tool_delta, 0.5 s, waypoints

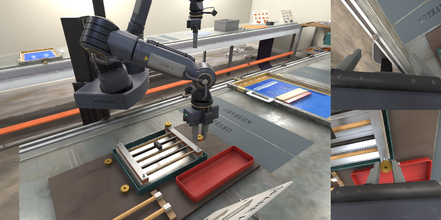R 107 430 584, 0 100 0, 89 0 46, 26. L 149 213 1111, 0 100 0, -13 0 -99, 110. Base. Camera 544, -1 48 88, 100 3 0

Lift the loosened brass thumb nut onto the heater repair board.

R516537490500500621474 L500500500500500500500 B500500500
